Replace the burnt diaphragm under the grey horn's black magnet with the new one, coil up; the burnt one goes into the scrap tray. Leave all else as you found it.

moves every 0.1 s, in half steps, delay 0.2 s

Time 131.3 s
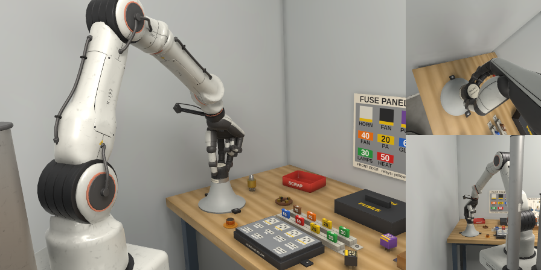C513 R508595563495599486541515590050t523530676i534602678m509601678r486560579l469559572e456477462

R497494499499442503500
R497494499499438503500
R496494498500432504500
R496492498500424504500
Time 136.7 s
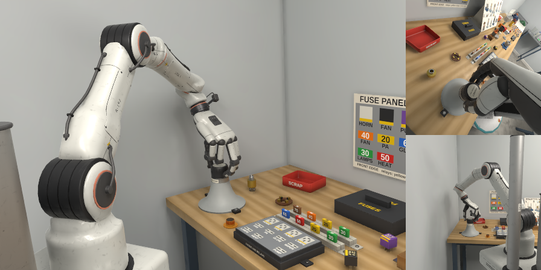C513 R508594563491599513562516423062t521525677i534608678m509608678r486557593l470555584e455490483

R496502498498606501500
R496502498499606503500
R496502498501598502500
R498500497501580502500
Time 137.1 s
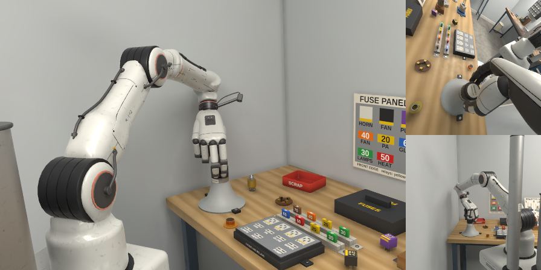C513 R508594563503599515488515402062t521525677i534608678m509608678r486557593l470555584e463504493

R498498497501546502500
R501498497501514502500
hold
hold
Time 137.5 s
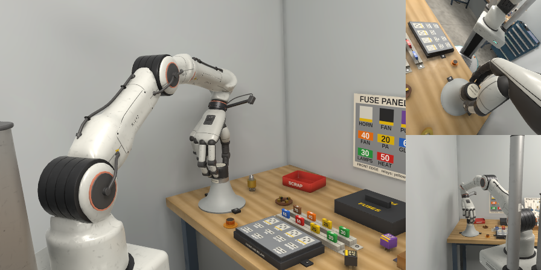C513 R507594563509599512444515418061t521525677i534608678m509608678r486557593l470555584e469510494

R500500496t500504500i500496500m500496500
R500500496503498501500t500505500i500495500m500495500
Rt500505500i500495500m500495500
R501498497500492500500t500499500i500495500m500499500
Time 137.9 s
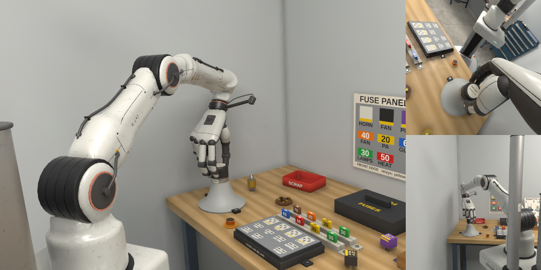C513 R508595563509599512444515418058t521527677i534606678m509606678r486557593l470555584e469509494

R501498497500466500500t501514498i499493499m500493498r500500499l501501499
R501498497500438500500t502529493i499487497m500486495r500500496l501501497
R502496496500416500500t503542488i498480495m500480493l501501496
R503496498502400499500t503540488r500500496l501501496
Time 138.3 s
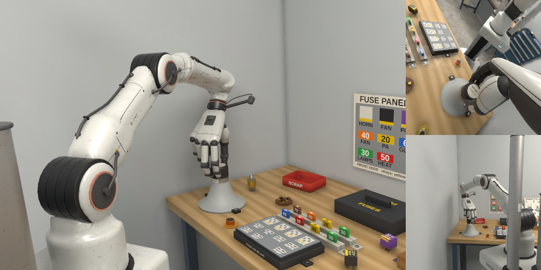C513 R508595563506599515459516410053t522529677i534603678m509603678r486557593l470556584e468508494

R505496497502394499500t503541488i497479495m499480494r500500496l501501496
R503496498501394497500r500501496
R503496498501394497500t504541487r500501496l500501497
R503496498502394499500r500501496l500501497
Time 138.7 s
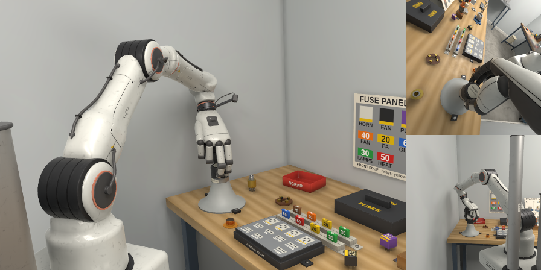C513 R508595563494599515530516406050t521530677i534602678m508602677r486557587l470557578e461500491

R504496500502392499500
R503496501502392499500r500501496l500501497
R502494499503394501500
R502494499503396501500
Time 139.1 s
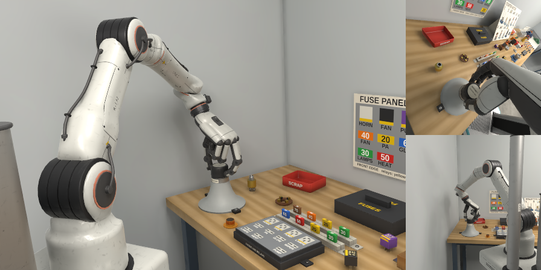C513 R508595563485599506589516457050t522530677i534602678m508602678r486558583l470558575e454488480

R500496500504404500500t502541487r499502498l500501499
R500496500505410502500
R499494498504422502500
R499494498503432501500
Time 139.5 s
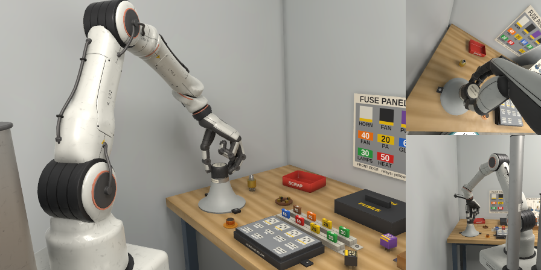C513 R508594563485599494594516529050t522530677i534602678m508602678r486560580l469559573e452479468

R499494498502440503500
R499494498502446503500
R499494498502450503500
R499494498502450503500
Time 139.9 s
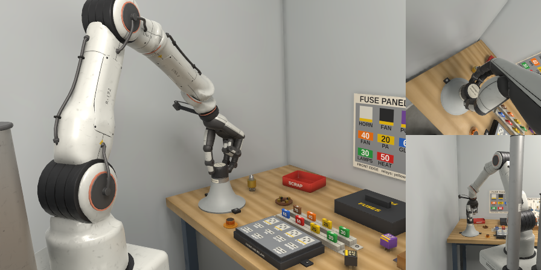C513 R508594563490599488568516571050t522530677i534602678m508602678r485560580l469560573e453477463

R499494498502452503500
R499492498501452502500
R499492498499448503500
R499492498500446504500
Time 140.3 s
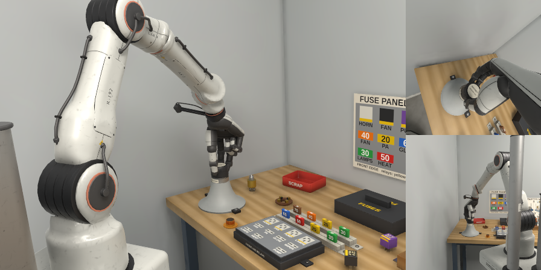C513 R508594563495599486538515591050t522531677i534602678m508602678r485560580l469560573e456477462

R499492498500442504500
R497492499499438503500
R497492499499432503500
R496490498499426503500
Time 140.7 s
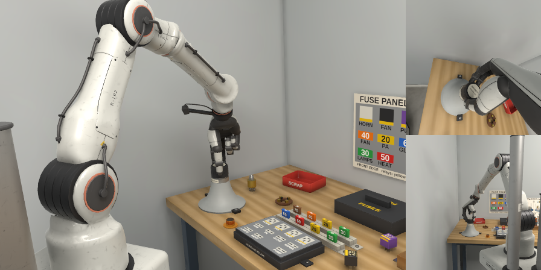C513 R508594563501599485497515599050t522531677i534602678m508602678r485560580l469560573e460479463

R496490498499420503500
R496490498499412503500
R498490497499410503500
R498490497498414501500
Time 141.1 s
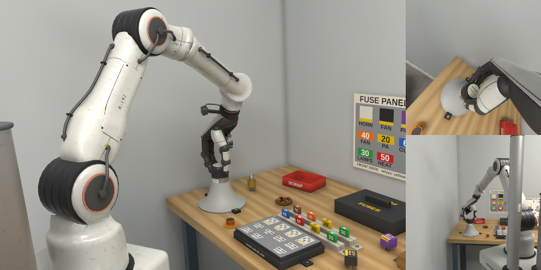C513 R508594563510599488443515581050t521531677i534602678m508602678r485561580l469560573e466484469

R498490497498430501500
R499490498497462502500
hold
R497490499497500499500t502540488m501480493
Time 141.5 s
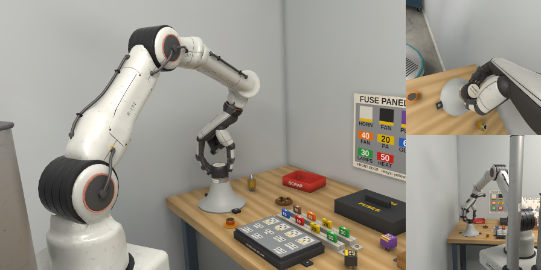C513 R508594563514599496408515537050t521531677i534602678m508602678r485561580l469560573e472493478

hold
hold
R499498498500500500500
hold
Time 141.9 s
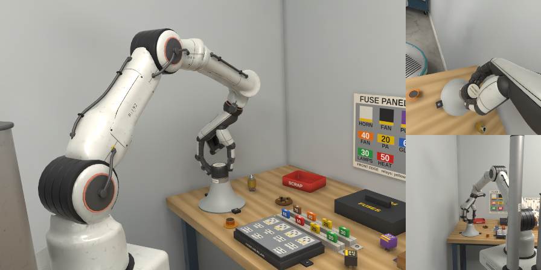C513 R508594563514599495408515536050t521531677i534602678m509603678r485561580l469560573e473495479

hold
hold
R499494498499500498500t502531492i498484496m500485495
R498490501498502497500t500511498i499495499m500495499
Rt500499500i500501500m500501500
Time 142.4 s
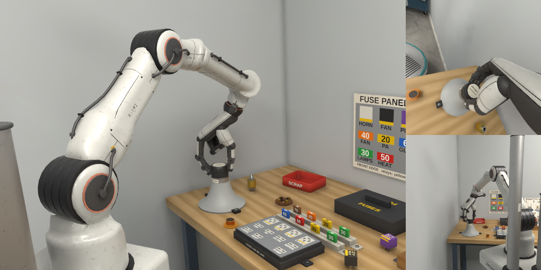C513 R508594563514599495408515536050t521531677i534602678m509603678r485561580l469560573e473495479

R498490501499508498500t500499500i500501500m500501500
R500492500500530500500t500499500i500502500m500502500
R499498498500556500500t500499500i500502500m500502500
R502500499502578499500t500495500i500506500m500505500r500499502l500499502
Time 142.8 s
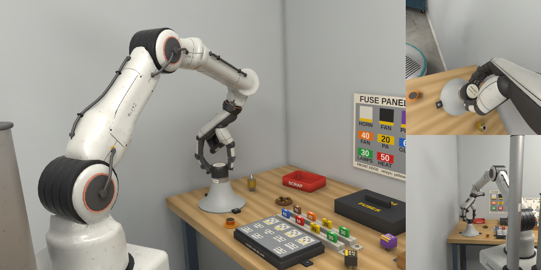C513 R508593564515599493410516541055t521527677i534604678m509604678r485561580l469560573e473495479

R502498499501590497500i499505500m500503500r501496504l499500504
R501498497501590497500t501498500i499501500r501498508l500498505
R501500497502584499500t501501500r500499506l502497508
R501500497503576498500r500500504l502497505
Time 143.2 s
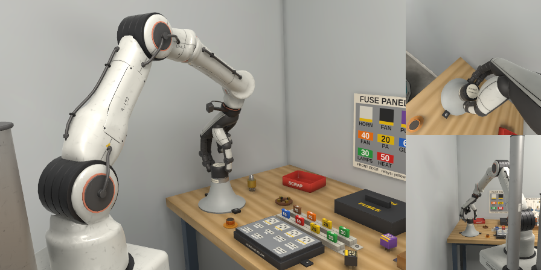C513 R508593563508599485448517584064t520523677i534609678m509608678r486558583l468559575e468487472

R502500499502570496500r500500503l501499503
R501498497501564497500t500501500r500500503l500500503
R502500496501558497500
R502500496501552497500r499500503
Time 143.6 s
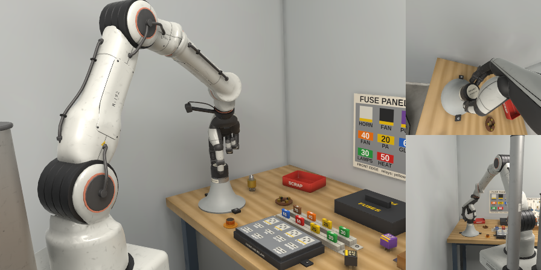C513 R508593563500599484495516599062t521524677i533608678m509608678r486557588l469556581e461480465

R501500497501550497500r500500503l501499501
R501500497501550497500
R500500496498548497500
R500500496498548497500
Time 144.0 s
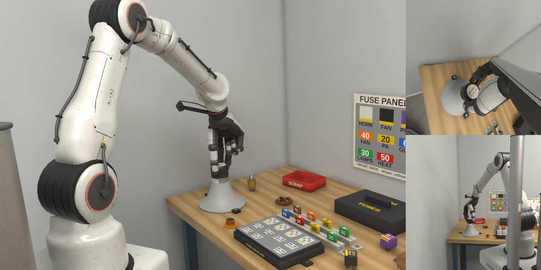C513 R508593563494599485535516592062t521525677i533608678m509608678r486557592l469556584e457477462

R500502496499550498500
R502500495499554498500
R504500495498558497500
R502500495498564497500
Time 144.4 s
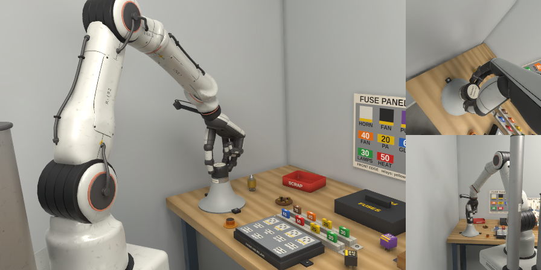C513 R508594563489599489566516574062t521525677i533608678m509608678r486557593l470555584e454477462

R502502495499572498500
R500500496499580498500
R499500494496592498500
R499500494496602498500
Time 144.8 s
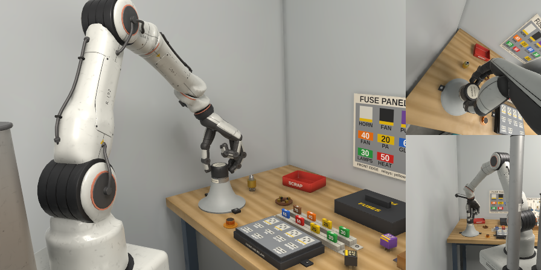C513 R508594563485599497595516527062t521525677i533608678m509608678r486557593l470555584e452478466

R499502494497604499500
R499502494497604499500
R497502495497606499500
R497502495498604501500
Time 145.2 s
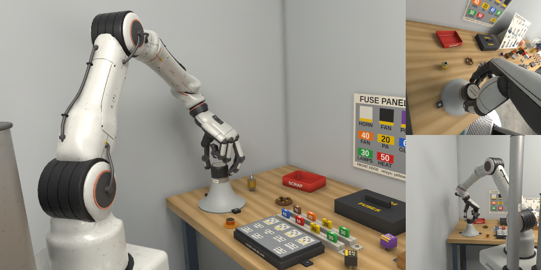C513 R508594563487599508588516454062t521525677i533608678m509608678r486557593l470555584e453484476

R497504495499606503500
R497504495499604503500
R495504496499604503500
R496502498499604503500
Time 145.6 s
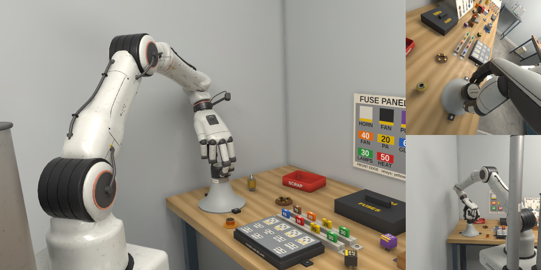C513 R508594563497599516530516406062t521525677i533608678m509608678r486557593l470555584e458496489

R496502498499594503500
R498502497499576503500
R500500496501544502500
hold
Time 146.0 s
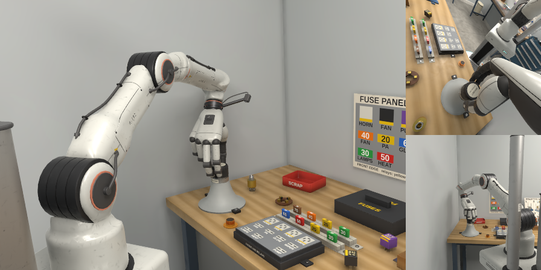C513 R508594563507599514466516407062t521525677i533608678m509608678r486557593l470555584e466507494

hold
hold
hold
Rt500502500i500498500m500498500
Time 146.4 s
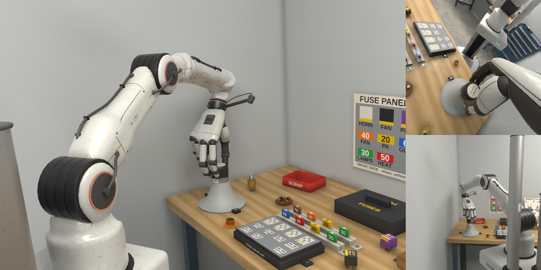C513 R508594563509599513449516416062t521525677i533608678m509608678r486557593l470555584e469509494

R501498497499498503500t500505500i500495500m500494500
Rt500505500i500494500
R501500497500492500500t500505500i500499500m500494500
R501500497502468499500t500501499i500498499m500498499
R502498496502438499500t501516497i499492498m500492497r500500498l500501498
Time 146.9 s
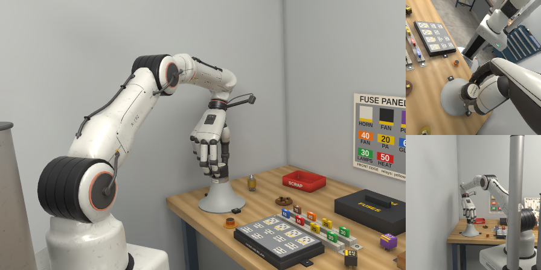C513 R508594563507599513450515415054t521528677i534605678m509604679r486557593l470555584e469509494

R503498498500414500500t502531492i499484497m499486495r500500496l501500496
R503496498500400500500t503541488i498479496m499480494l501501496
R505496497500396500500r500500496l501501496
R505496497501394497500t503540488i498479495m500480494r499500496l501501496
